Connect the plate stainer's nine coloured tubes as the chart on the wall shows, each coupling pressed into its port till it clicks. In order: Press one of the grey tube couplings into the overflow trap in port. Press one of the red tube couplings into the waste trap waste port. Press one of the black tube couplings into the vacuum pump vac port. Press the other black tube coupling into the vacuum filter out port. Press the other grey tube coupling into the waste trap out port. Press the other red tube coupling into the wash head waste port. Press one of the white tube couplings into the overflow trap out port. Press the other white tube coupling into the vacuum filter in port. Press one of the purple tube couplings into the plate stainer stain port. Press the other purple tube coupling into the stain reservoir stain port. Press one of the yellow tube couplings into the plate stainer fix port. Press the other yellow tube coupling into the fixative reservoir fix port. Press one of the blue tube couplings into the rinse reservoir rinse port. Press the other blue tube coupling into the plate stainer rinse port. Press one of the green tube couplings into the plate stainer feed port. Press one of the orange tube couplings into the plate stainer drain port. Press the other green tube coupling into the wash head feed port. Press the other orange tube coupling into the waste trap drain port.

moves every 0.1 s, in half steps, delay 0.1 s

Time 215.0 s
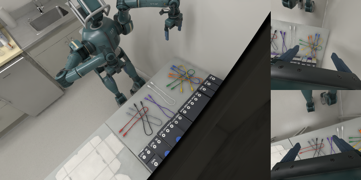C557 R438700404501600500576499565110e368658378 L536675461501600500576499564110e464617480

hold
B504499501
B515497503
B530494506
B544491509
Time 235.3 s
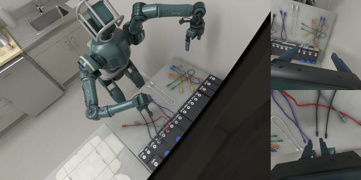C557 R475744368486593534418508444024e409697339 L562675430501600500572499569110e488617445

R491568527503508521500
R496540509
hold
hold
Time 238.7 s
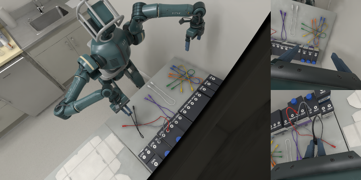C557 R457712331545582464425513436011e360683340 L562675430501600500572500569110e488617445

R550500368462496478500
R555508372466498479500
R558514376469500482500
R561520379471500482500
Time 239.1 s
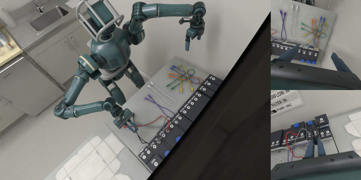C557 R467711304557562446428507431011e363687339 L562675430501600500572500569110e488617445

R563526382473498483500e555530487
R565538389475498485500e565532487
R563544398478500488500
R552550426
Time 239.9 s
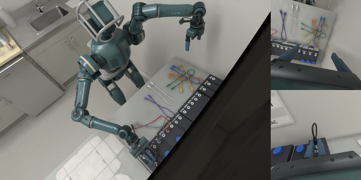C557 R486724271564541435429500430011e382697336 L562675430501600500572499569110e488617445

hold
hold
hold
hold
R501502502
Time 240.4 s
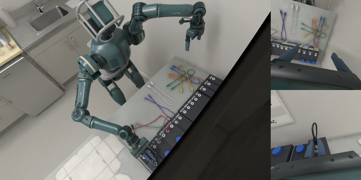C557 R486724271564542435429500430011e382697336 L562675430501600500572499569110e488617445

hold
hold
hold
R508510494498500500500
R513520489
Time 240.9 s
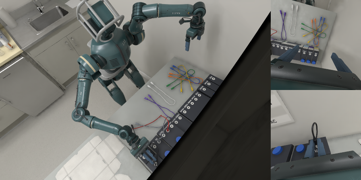C557 R486724271564542435429500430011e383697336 L562675430501600500572500569110e488617445

R511524490498500500500
R504520493
R500516498
R500516500
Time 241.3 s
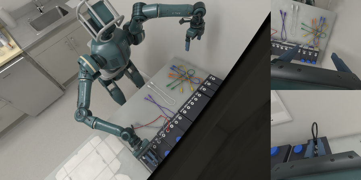C557 R488729270564541435429500430011e385700337 L562675430501600500572499569110e488617445

R498520501501500502500
R498528501503500503500
R499538504505500505500
R497552505508500508500
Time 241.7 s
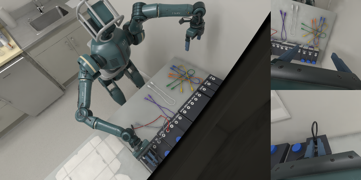C557 R487731270564541435428500430011e386701337 L562674431501600500572500569110e488617445

R494562507510500509500
R494570509512500511500e506504501
R494568509e506504501
R494562509e506502500
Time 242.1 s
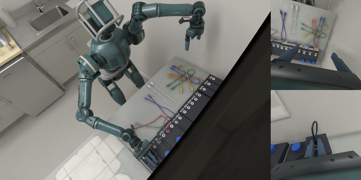C557 R487733270564541435429500430011e386701338 L562674431501600499572500569110e488617445

R499542506506500508500e502500500
R501518502503500505500e500498500
R504506501501500502500e502498499
R504496499500500500500
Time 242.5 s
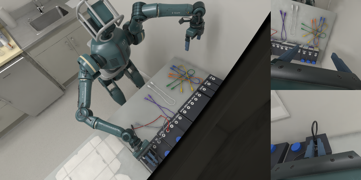C557 R487733270564540435428500430011e385701338 L562675431501600500572500569110e488617445

R504494499498500500500
hold
hold
R502496500498500500510
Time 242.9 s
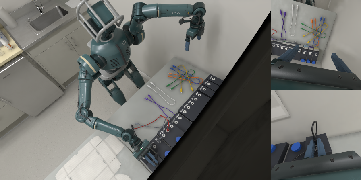C557 R487733270564540435428500430011e385701337 L562674430501600500572499569110e488617445

R501498502500500500508
R497502503
R495498503
R489484510
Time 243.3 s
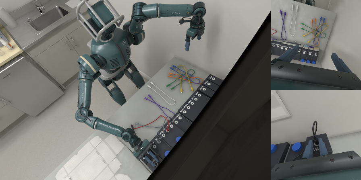C557 R487732270564541435428500430019e385701337 L562675430501600500572500569110e488617445

R482470522
R464454547507500506500
R446448567516502512506
R439454579526502519500
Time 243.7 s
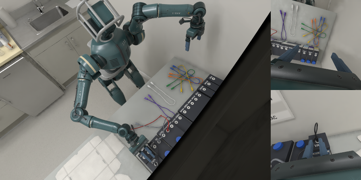C557 R480724279562546436428501431024e375696337 L562675430501600500572500569110e488617445

R439468586533502525500
R442484591540502531500e467452500
R443494595545504534500
R445508597550504537500
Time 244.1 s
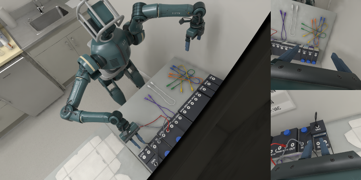C557 R468719297549572451426505433025e368687337 L562675430501600500572500569110e488617445

R447520598552506540500
R451534597553506544500
R454546594552506546500
R457564590552508546500
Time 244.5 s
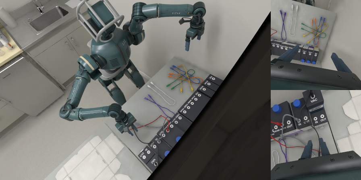C557 R457726317522596481422506438025e372685336 L562675430501600500572500569110e488617445

R460578585550508546500
R467594574545508542500
R473602559538506536500
R482592539525504523500
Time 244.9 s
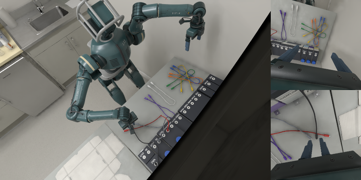C557 R450744333493599512417501444025e380691335 L562675430501600500572499569110e488617445

R491570518
R497536505501500502500
R498512501
hold
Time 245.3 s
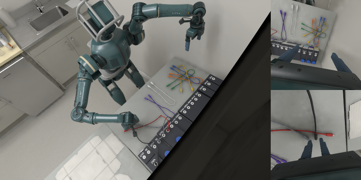C557 R449754335488598517417499444025e382695336 L562675430501600500572499569110e488617445

hold
hold
hold
R500498498
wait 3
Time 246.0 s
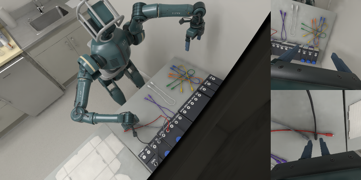C557 R449753335488598517417500444025e382695336 L562675430501600500572499569110e488617445

R497514505491516494500e481496501
R494530509484528490500
R494544509484526490500
R496548507491516494500
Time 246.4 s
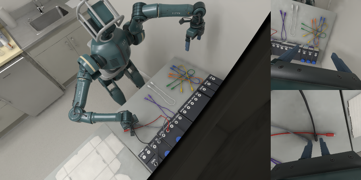C557 R448759336495599510410500456025e377695337 L562675430501600500572500569110e488617445

R499536504497508497500
R500520500498502500475
hold
R500502500
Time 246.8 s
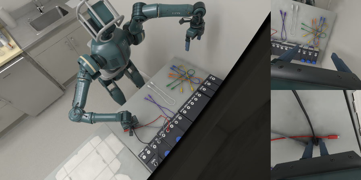C557 R448764336497600508409500459012e376697337 L562675430501600500572500569110e488617445

hold
hold
hold
R503476488
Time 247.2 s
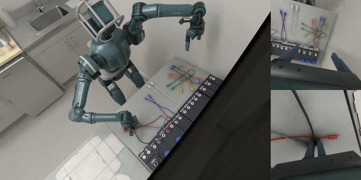C557 R448764336497600508409500459011e376697337 L562675430501600500572500569110e488617445

R505450470499500498500
R513428439496496491500
R520418412491492485500
R524416395490492481500
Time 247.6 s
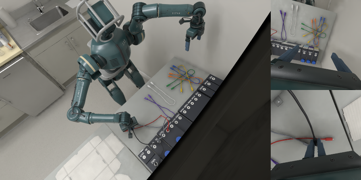C557 R450751325502600505410504457011e376692336 L562675430501600500572499569110e488617445

R526422387488490481500
R527428383486490480500
R529430384485490478500
R528432381483488477500
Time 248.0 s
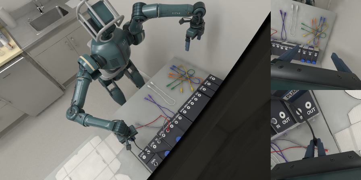C557 R456735301517599498415513450011e380688335 L562675430501600500572499569110e488617445

R528432379480488474500
R531434376476486471500
R531438376474486471500
R530444382471484468500
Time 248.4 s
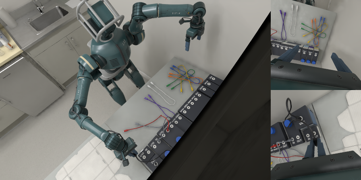C557 R462721276536592486424521439011e388684334 L562675430501600500572499569110e488617445

R529450392466484465500
R527462408459482459500
R526478430453480455500
R517502467453482457500
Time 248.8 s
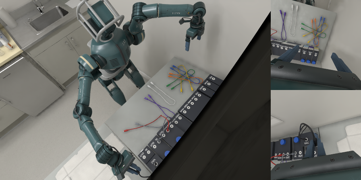C557 R467713257563572471439522424011e391685334 L562675430501600500572500569110e488617445

R508520502456486460500
R499536535459490465500
R497544555464492470500
R497554571469492474500
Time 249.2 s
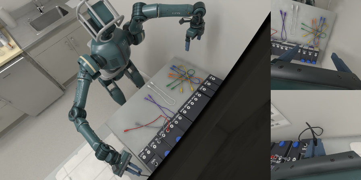C557 R468719262580544458449511415011e372699339 L562675430501600500572500569110e488617445

R495558577473494477500
R495564577474496479500
R498566574478498482500
R502564556486500488500
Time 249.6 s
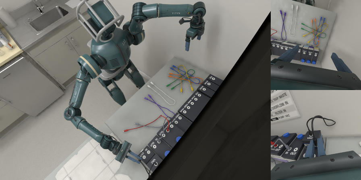C557 R467732277586523455453501412011e360709346 L562675430501600500572500569110e488617445

R506554534
R506532516
hold
R500502500
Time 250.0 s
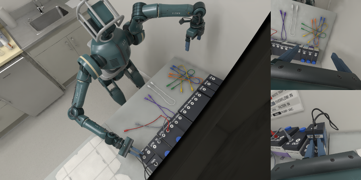C557 R468739282586520454453501412011e360716350 L562675430501600500572500569110e488617445

hold
hold
hold
hold
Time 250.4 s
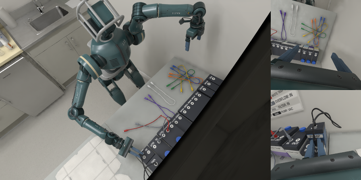C557 R468739282586520454453501412011e360716350 L562675430501600500572500569110e488617445

hold
hold
hold
hold
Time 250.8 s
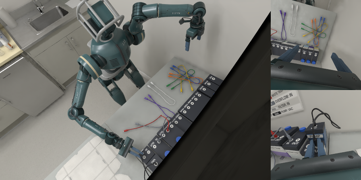C557 R468739282586520454453501412011e360716350 L562675430501600500572499569110e488617445

hold
hold
hold
R512502495496500499500
R521506491495500497500
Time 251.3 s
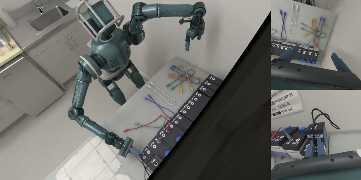C557 R468739282586520454453500412011e361717350 L562675430501600500572499569110e488617445

R518510494
R507510496
R502510499
R502514500
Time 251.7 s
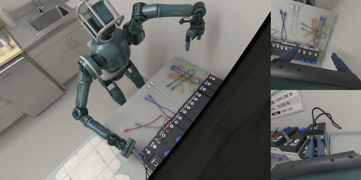C557 R471741280587518453453499412011e365723353 L562675430501600500572499569110e488617445

R500520502501500502500
R496526501503500505500
R495538503502500507500
R493552504504500509500
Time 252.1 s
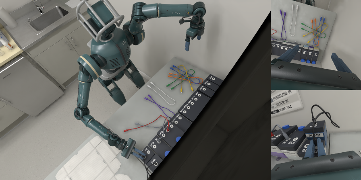C557 R471743280586519453453499412011e366725354 L562675431501600500572500569110e488617445

R492562506507498512500
R490572506509498513500
R490572506
R492566506
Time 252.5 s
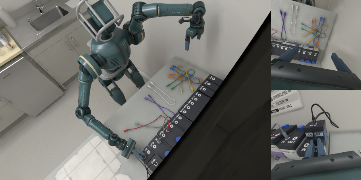C557 R470745280586518453452499412011e368727356 L562675431501600499572500569110e488617445

R495540503506498510500
R500518502503498505500
R502504500502498500500
R502494499500498500500
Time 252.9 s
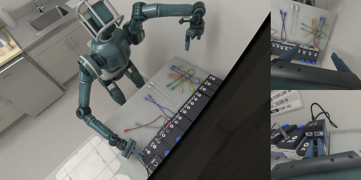C557 R470745280586518453452499412011e367727356 L562675430501600500572500569110e488617445

R502492499
R502492499500500500500
hold
hold
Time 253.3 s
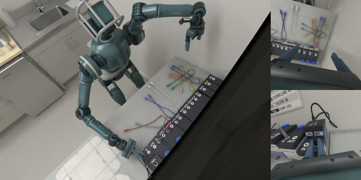C557 R470745280587518454453499412011e367726355 L562675430501600500572499569110e488617445

R500496500500500500510
R498500500500500500508
R496506501
R493502504
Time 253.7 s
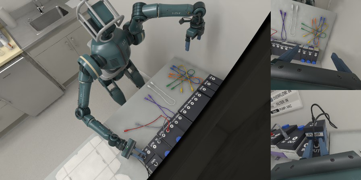C557 R470745280587518454453499412019e367726355 L562675430501600500572500569110e488617445

R483484510
R467468518499500498500
R446446528
R433430535500500498506
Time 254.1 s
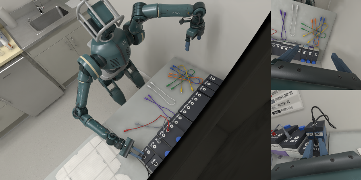C557 R465740283587517453453499412019e357720355 L562675430501600500572500569110e488617445

R443414531500500500500
R461412523
R477428509
R491454504
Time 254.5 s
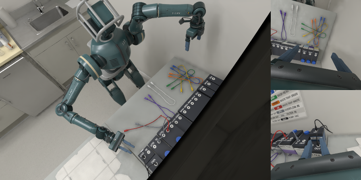C557 R455723289587517453453499412025e344695351 L562675430501600500572500569110e488617445

R500478502
hold
hold
hold
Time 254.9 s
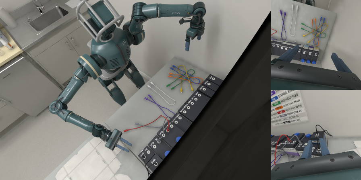C557 R454719289587517454453499412025e343692350 L562675430501600500572499569110e488617445

R503502503502498500500
R510508509506496501500
R521514522510490502500
R532520535516484504500
R539528549521478505500
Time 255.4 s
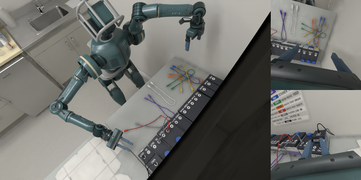C557 R457721292589521459458503410025e345694349 L562675430501600500572499569110e488617445

R546532561527474509500e523520489
R552538573530470514500e530522487
R551540583532468520500e537518483
R549544593533466525500e542518482
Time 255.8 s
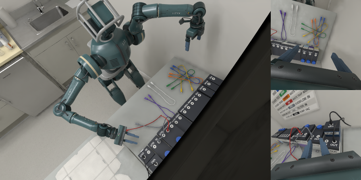C557 R467728306592534482475519405025e351698347 L562675430501600500572499569110e488617445

R541544599533466531500e546518481
R533546599532466537500
R521544596530468545500
R507540588524470551500
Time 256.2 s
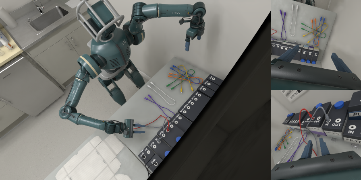C557 R475738326582555514490537408025e361701343 L562675430501600500572499569110e488617445

R493536579516474558500
R482530564510478560500
R474522547503484563500
R466512531497490563500
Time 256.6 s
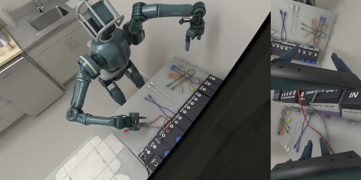C557 R473745341550580533489543410025e375699338 L562675430501600500572499569110e488617445

R461502517489494561500
R460494504483498558500
R463486493481502553500
R464480487478504546500e545484495
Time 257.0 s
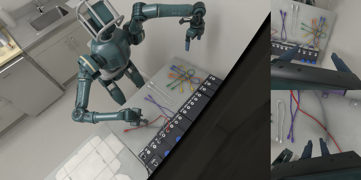C557 R466745344511596526476528407025e387694336 L562675430501600500572499569110e488617445

R468476486478504538500
R475476485480504530500
R483478487483504525500
R488484491487504517500
